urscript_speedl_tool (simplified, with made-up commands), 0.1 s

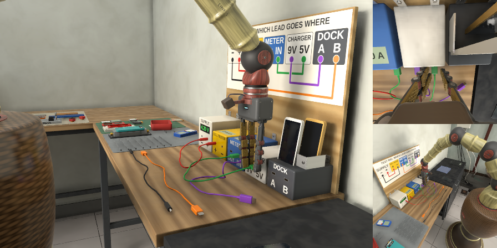R 180 267 794, 1 100 0, 38 0 -92, 33. Base. Camera 328, 0 20 98, 100 0 0

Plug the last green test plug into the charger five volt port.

speedl(in_tool([0.000, 0.000, 0.000, 0.00, 0.00, 0.00]), a=5)
rq_move(193)
set_base([0.000, 0.000, 0.00])
